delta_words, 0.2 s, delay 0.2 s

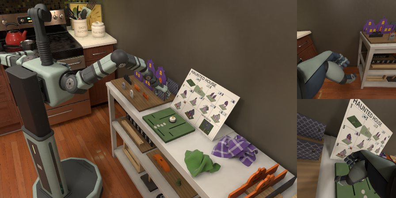R 114 821 1325, 0 97 23, 99 2 -11, 51, tips 12 8 104, 17 71 106, 3 71 106, -10 71 102. L -634 864 1715, 57 72 -40, -57 0 -82, 33, tips 13 -16 104, 18 -62 105, 3 -63 105, -10 -63 102. Base. Camera 943, 2 54 84, 100 -3 0

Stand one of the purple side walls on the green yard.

R left 44 up 24 away 105 tipaway 8 ccw 9 tipleft 1 open 1t500501500i501501500m500500500r500499500 L right 0 open 1t500500500m500501500r500500500 B500500500
